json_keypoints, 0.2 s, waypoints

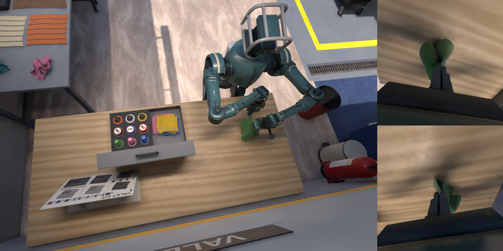R 315 6 163, 22 0 -98, 0 100 0, 2. L 421 5 164, -9 0 -100, 0 -100 0, 2. Base. Camera 678 -597 1287, -29 16 -94, 20 98 10
{"right": {"points": [288.2, 5.1, 280.5, 314.8, -5.6, 163.4, 314.8, 16.7, 163.5]}, "left": {"points": [431.9, 4.5, 283.1, 420.9, -6.3, 163.5, 420.9, 15.9, 163.6]}, "base": [0.0, 0.0, 0.000]}

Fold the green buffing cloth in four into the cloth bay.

{"right": {"points": [288.2, 4.0, 280.7, 314.6, -7.4, 163.6, 314.7, 15.7, 163.7]}, "left": {"points": [431.5, 3.9, 283.7, 420.6, -7.9, 164.2, 420.5, 15.3, 164.1]}, "base": [-0.1, 0.0, 0.000]}
